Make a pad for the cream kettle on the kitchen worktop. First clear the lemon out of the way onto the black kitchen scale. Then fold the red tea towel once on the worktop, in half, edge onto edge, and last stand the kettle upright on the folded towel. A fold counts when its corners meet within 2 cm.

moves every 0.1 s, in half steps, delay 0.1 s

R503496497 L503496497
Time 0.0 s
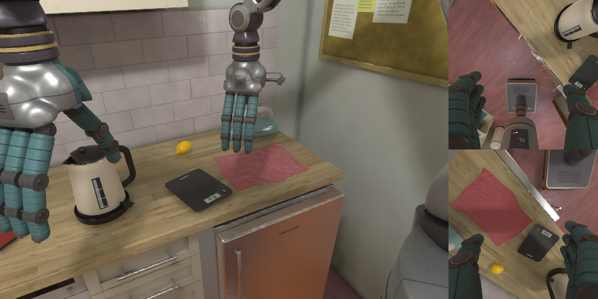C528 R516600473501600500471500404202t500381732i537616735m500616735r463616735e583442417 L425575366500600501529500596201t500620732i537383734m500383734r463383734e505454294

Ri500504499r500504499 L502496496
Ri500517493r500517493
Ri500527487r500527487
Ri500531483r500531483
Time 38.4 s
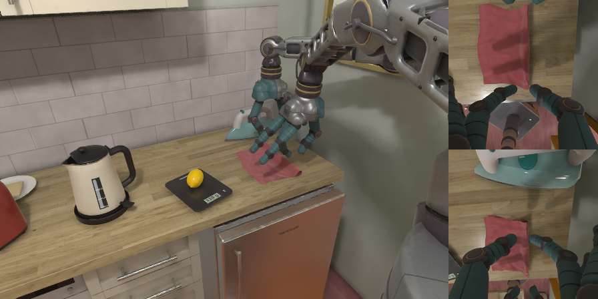C528 R544631538500600500593500537030t500469732i537664706m500528735r463664707e634537471 L565629491495599513592500538030t500531732i537336706m500472734r463336707e568505373

hold
hold
hold
R503496497
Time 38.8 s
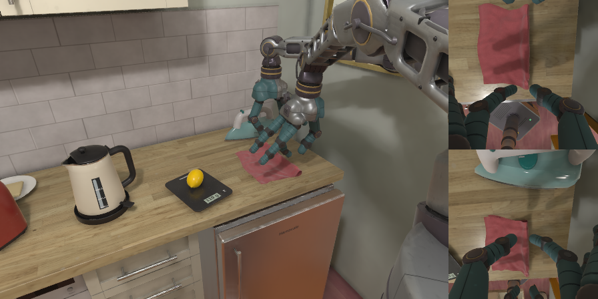C528 R544631538500600500593500538030t500469732i537664706m500528735r463664707e634537471 L565629491495599513592500538030t500531732i537336706m500472734r463336707e568505373

hold
hold
hold
R503502497 L504502496
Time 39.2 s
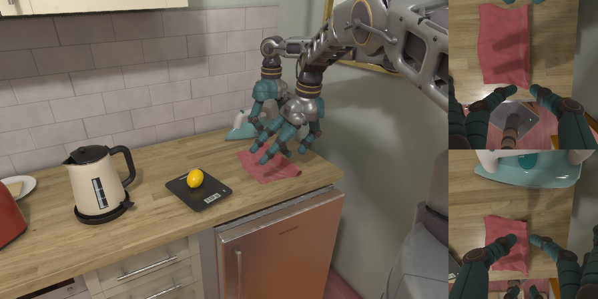C528 R545631538500600500593500538030t500469732i537664706m500528735r463664707e634537470 L565629491495599513592500538030t500531732i537336706m500472734r463336707e568505373

R507512499 L509510497500500503500
R511528500500500503500 L516528502498500504500
R514538503 L521540505498500504500
R517546503498500504500 L521548505498500504500
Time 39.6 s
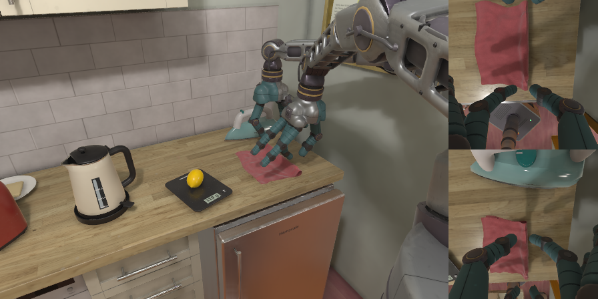C528 R546635538499600500593501538030t500469732i537664706m500528735r463664707e635538470 L567633491493599512592502538030t500531732i537336706m500472734r463336707e570508374

R514544503 L517546503500500506500
R511536500 L511538500
R506528497 L507530499
R503524497e496530498 L504524496501500501500
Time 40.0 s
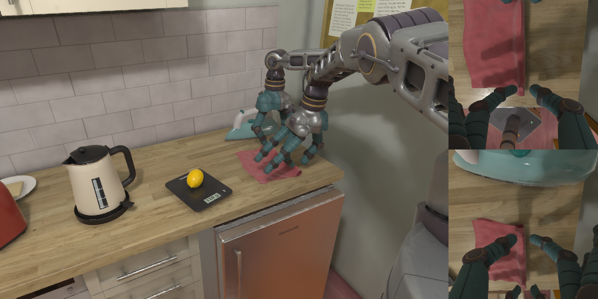C528 R548644539498600498593503538030t500469732i537664706m500528735r463664707e636543470 L569643493491599510592505538030t500531732i537336706m500472734r463336707e574519377

R501524499 L503524494e497546506
R503522497 L504522496
R501516499 L500516497
L502506496
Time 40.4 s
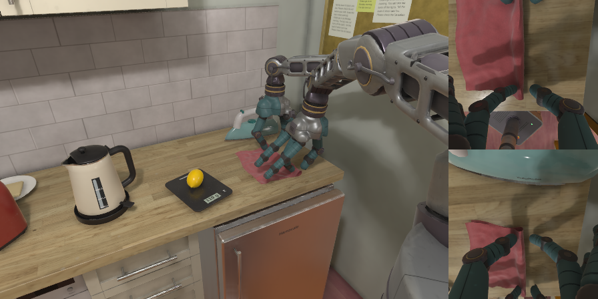C528 R548650539498600499593503538030t500469732i537664706m500528735r463664707e636548470 L570649493490599510592505538030t500531732i537336706m500472734r463336707e574523378

hold
R502494496
hold
Lt500499500
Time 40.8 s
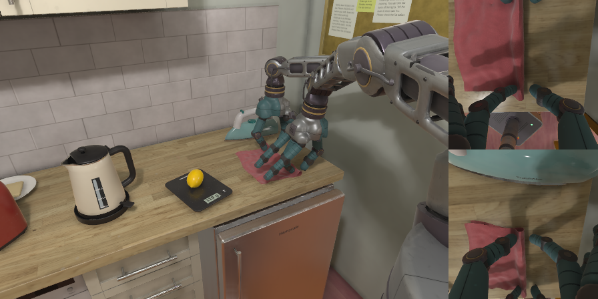C528 R548650539498600499593502538030t500469732i537664706m500528735r463664707e636548470 L570649493490599511592505538030t500531732i537336706m500472734r463336707e574524378

L500498497
R503498497
L502500496
R501500499
